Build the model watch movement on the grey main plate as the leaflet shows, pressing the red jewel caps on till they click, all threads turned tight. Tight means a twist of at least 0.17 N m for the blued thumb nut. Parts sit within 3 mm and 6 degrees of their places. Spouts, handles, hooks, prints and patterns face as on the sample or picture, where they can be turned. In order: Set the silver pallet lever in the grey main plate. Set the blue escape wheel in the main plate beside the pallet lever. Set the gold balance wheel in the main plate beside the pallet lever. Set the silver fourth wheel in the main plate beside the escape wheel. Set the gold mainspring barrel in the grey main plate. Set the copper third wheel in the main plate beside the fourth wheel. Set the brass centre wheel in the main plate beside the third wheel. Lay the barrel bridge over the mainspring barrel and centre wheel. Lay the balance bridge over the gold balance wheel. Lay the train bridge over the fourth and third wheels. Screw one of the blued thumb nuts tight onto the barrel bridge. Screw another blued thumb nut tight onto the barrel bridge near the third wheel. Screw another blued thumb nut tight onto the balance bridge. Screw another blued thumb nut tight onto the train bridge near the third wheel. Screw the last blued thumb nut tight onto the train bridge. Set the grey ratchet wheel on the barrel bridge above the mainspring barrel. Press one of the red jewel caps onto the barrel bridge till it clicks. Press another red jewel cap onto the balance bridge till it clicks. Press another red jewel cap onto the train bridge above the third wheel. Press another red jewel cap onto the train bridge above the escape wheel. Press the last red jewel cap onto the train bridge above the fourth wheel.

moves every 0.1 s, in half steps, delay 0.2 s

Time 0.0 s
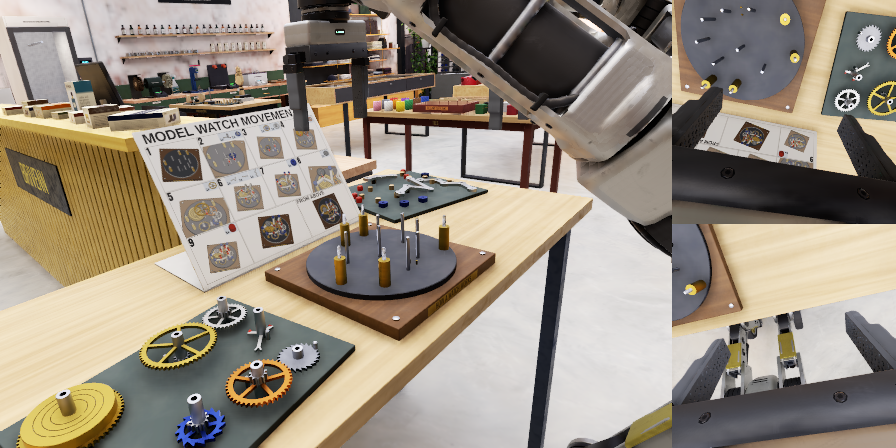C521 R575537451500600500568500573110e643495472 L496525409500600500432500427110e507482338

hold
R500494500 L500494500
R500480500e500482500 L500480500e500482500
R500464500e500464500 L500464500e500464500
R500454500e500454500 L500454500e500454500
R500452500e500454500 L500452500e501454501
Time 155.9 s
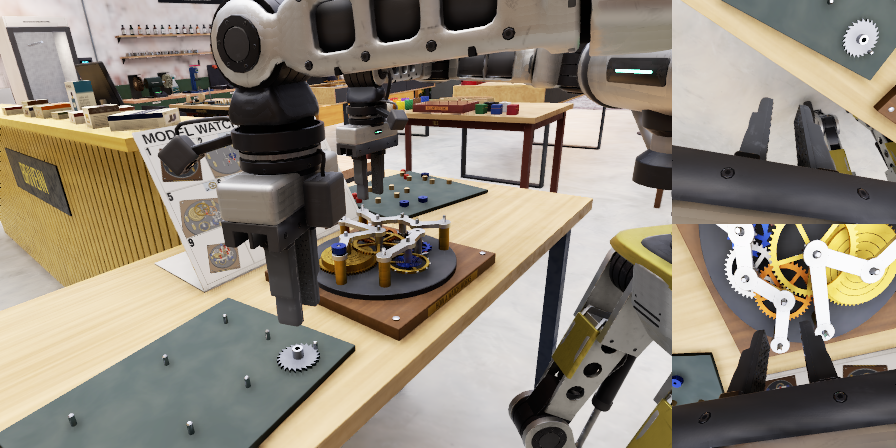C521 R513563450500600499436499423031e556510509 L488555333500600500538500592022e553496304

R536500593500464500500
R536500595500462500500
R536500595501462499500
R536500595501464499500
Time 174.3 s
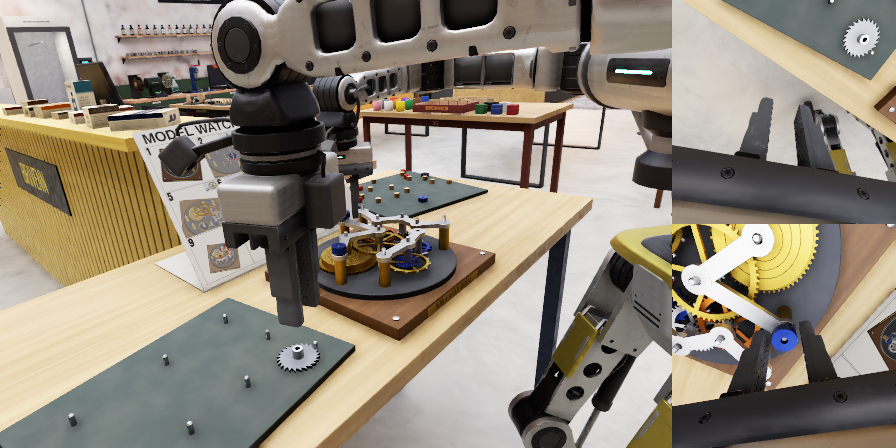C521 R498572440500600500402500478030e545513494 L488555333500600500538500592022e553496304

R500500500500388500500
R500500500500388500500
R500500500500390500500
R500502500500390500500
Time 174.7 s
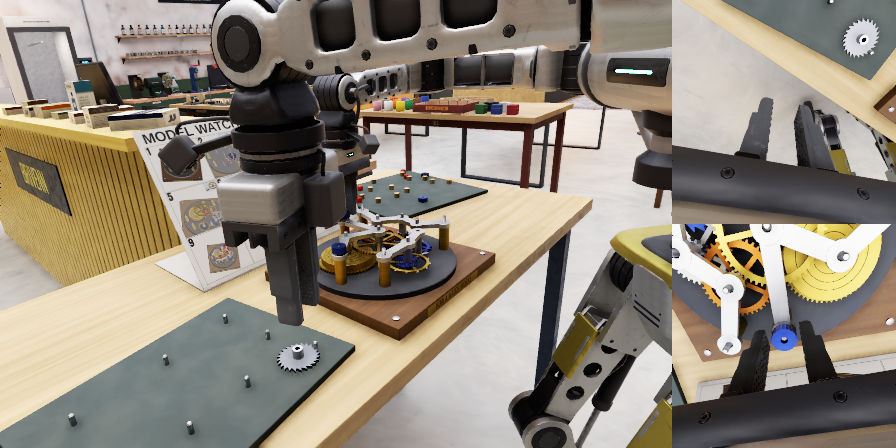C521 R498572440500600500451500413030e545514494 L488555333500600500538500592022e553496304

R500502500500388500500e499496501
R500500500500388500500
R500498500500388500500
R500500500500388500500
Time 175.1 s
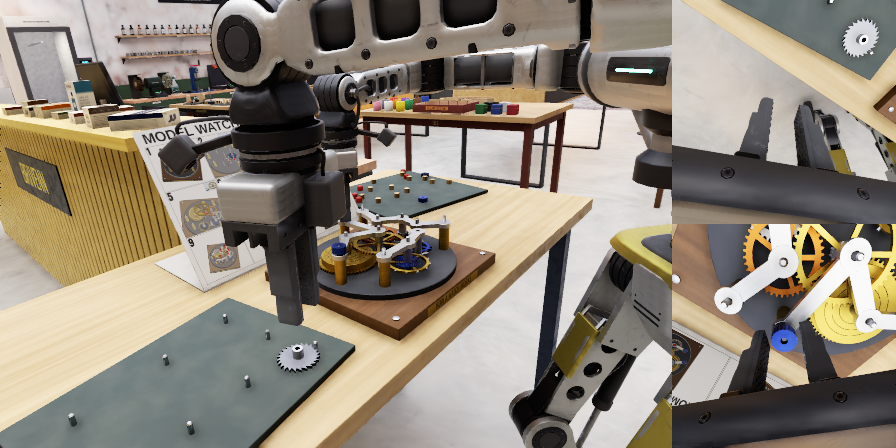C521 R498572440500600500531500405030e545513494 L488555333500600500539500592022e553495304

R500500500500390500500
R500500500500390500500
R500500500500388500500
R500500500500388500500
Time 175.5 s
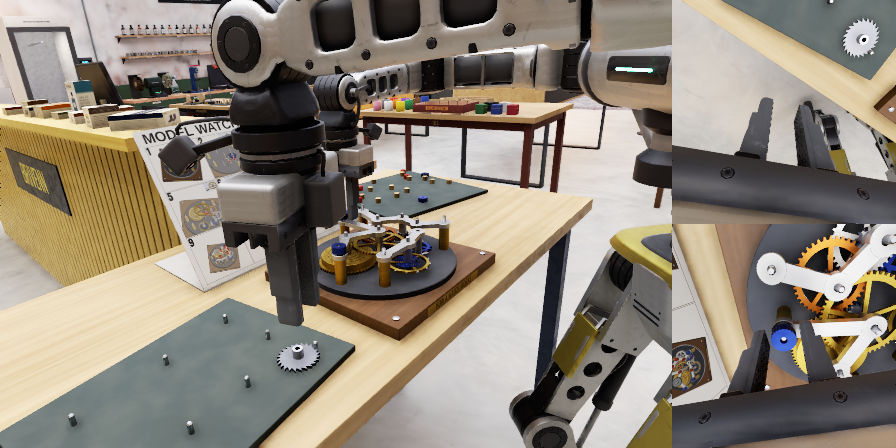C521 R498572440500600500591500459030e545514494 L488555333500600500538500592022e553495304

R500500500500390500500
R500500500500390500500
R500500500500388500500
R500500500500388500500e499494499
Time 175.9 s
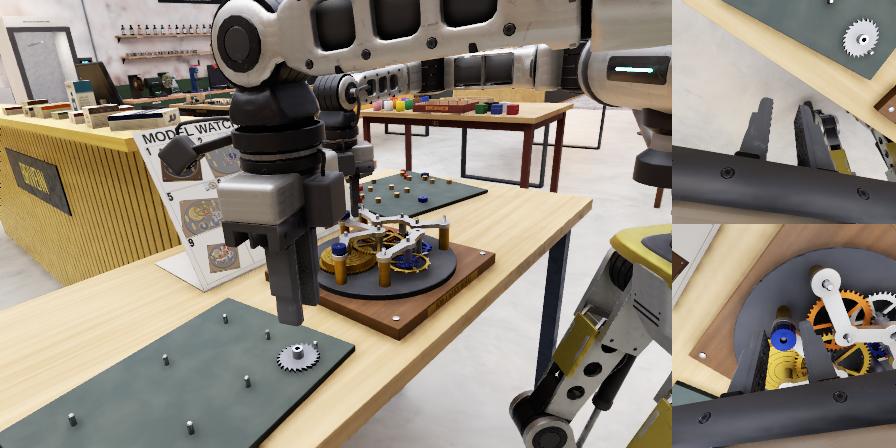C521 R498572440500600500592500539030e545515494 L488555333500600500538500592022e553495304

R500500500500388500500
R500500500500388500500
R500500500500390500500
R500500500500390500500
